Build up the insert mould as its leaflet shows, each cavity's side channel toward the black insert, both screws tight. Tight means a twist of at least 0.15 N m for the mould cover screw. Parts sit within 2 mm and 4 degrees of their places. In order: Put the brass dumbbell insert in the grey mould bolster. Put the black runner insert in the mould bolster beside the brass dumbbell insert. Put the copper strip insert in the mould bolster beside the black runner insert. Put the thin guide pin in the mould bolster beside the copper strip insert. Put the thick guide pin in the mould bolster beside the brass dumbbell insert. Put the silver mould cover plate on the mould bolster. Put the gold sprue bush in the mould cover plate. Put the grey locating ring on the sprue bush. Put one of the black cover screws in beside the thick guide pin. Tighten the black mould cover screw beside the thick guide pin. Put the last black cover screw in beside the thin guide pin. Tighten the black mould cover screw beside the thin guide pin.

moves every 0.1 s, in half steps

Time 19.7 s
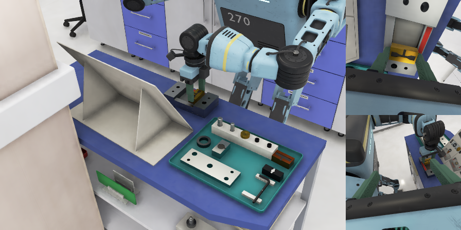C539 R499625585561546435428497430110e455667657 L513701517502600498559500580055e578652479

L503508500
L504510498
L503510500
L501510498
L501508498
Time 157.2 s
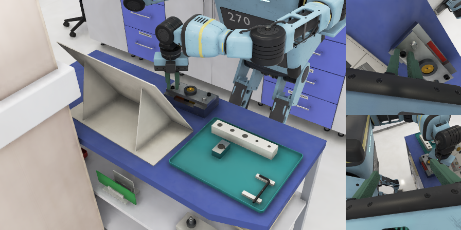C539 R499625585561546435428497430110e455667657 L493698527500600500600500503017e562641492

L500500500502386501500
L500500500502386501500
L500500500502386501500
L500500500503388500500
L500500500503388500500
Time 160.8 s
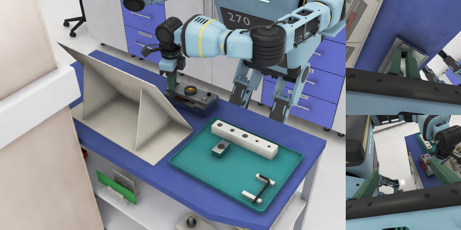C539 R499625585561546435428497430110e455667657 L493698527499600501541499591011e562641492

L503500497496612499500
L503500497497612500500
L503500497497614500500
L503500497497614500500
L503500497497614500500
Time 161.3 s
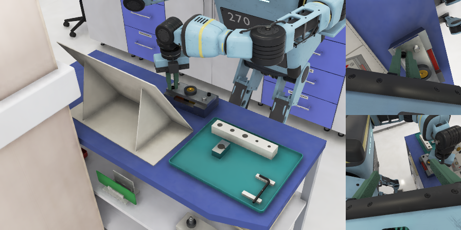C539 R499625585561546435428497430110e455667657 L493698527499600501600501508011e562640492

L503500497497612500500
L501500496497614500500
L501500496497614500500
L500500497497612500500
L500500497497612500500
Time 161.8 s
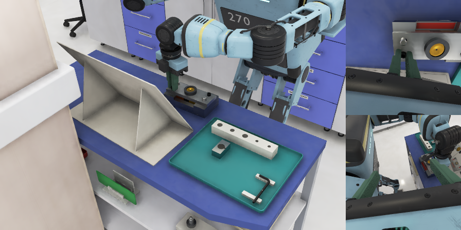C539 R499625585561546435428497430110e455667657 L493698527499600501557501418011e562640492

L501500498497614500500
L501500498497608500500
L501500498497568500500
L500500497498526499500
hold
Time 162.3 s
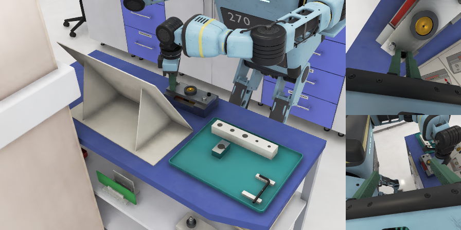C539 R499625585561546435428497430110e455667657 L493698527500600500489500401012e562640492

hold
L498500499500500500514
L498500499500500500506
L500500500
hold
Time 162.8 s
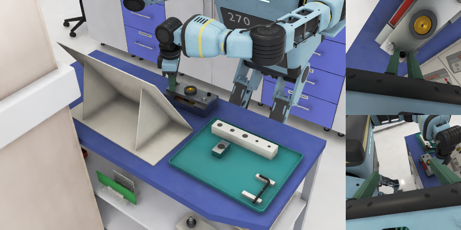C539 R499625585561546435428497430110e455667657 L493698526500600500488500401018e562640492

hold
hold
L504478498
L511454496500496500500
L526450491499476492500
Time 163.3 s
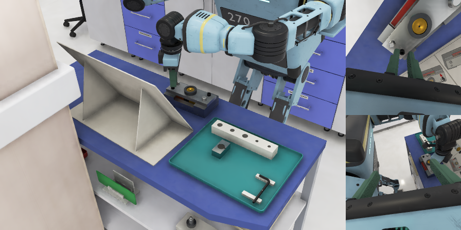C539 R499625585561546435428497430110e455667657 L495691526500600500491500400018e563638491

L540460487500452484500
L540470487501438480500
L535476490506434478500
L532480493508432478500
L531482495510430479540
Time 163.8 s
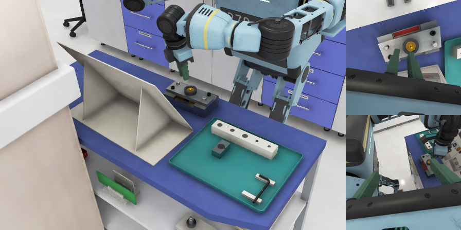C539 R499625585561546435428497430110e455667657 L505684523517598510548500412018e566634488

L531484495514430481540e524498478
L530482496516432482540
L527482497517432486536
L525484498519432487500
L525482498522432490500
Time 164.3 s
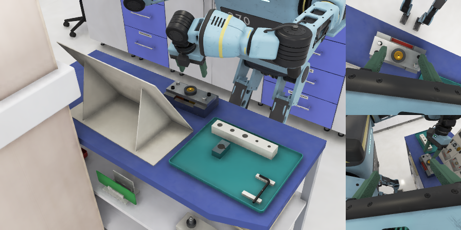C539 R499625585561546435428497430110e455667657 L512679523516592536591501459069e575635481

L524482497523432491500
L522482496524432494500
L521482494523432498500e581508459
L519482493523432501500
L518480492523432504500
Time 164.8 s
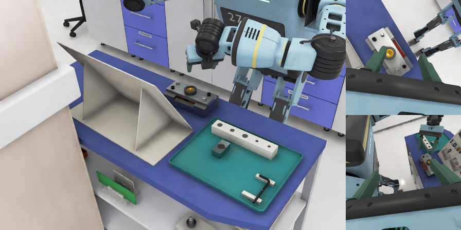C539 R499625585561546435428497430110e455667657 L518675521487582556598501522069e596639469

L518480492523432507500
L518482489523432510500
L519482487521432513500
L519482484519434514500e602490493
L519484484515436516500e591484499
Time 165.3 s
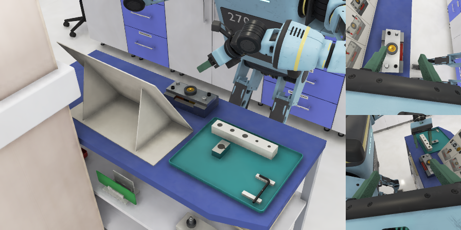C539 R499625585561546435428497430110e455667657 L523670517444568548565501576069e623640465

L520486483512440516500
L523494483511448515500
L526502483509458514500
L520506489506474508500
L510502495503488503500
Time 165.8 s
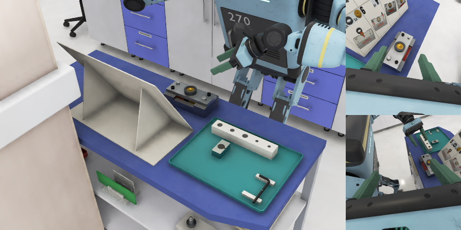C539 R499625585561546435429497430110e455667657 L529670514422557526532500595069e640641466

hold
hold
hold
hold
hold
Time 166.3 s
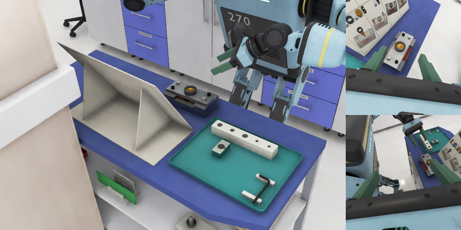C539 R499625585561546435428497430110e455667657 L528670514422557526532500595069e640641466

hold
hold
hold
hold
hold
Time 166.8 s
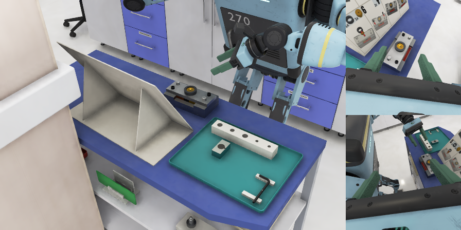C539 R499625585561546435428497430110e455667657 L528670514422558526532500595069e640641466

done
